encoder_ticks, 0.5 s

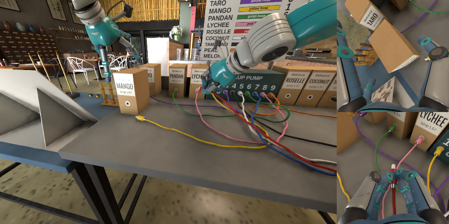R joints 82 64 -94 111 -147 41 35, 579 -216 125, 72 24 -65, -22 -81 -54, 7, tips 0 -2 121, 6 0 121, 0 17 122, -16 0 121. L joints 107 41 -104 84 -98 40 -38, 636 76 218, 59 -26 -76, -40 -92 0, 112, tips 0 63 123, 96 0 109, 0 -63 123, -96 0 109. Torso joints 446. Base. Head -9 28. Camera 167 -14 247, 88 -14 -46, -15 -99 0
2978,2778,974,3306,373,2512,2444,7,0,-2,121,6,0,121,0,17,122,-16,0,121,3267,2512,870,3002,931,2498,1619,112,0,63,123,96,0,109,0,-63,123,-96,0,109,446,0,0,2048,1947,2362

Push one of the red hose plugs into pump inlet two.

2950,2747,1002,3164,348,2592,2541,0,0,15,107,-21,0,99,2,-13,102,10,2,104,3266,2512,870,3002,931,2498,1619,112,0,62,123,95,0,109,0,-63,123,-96,0,109,445,0,0,2048,1949,2362
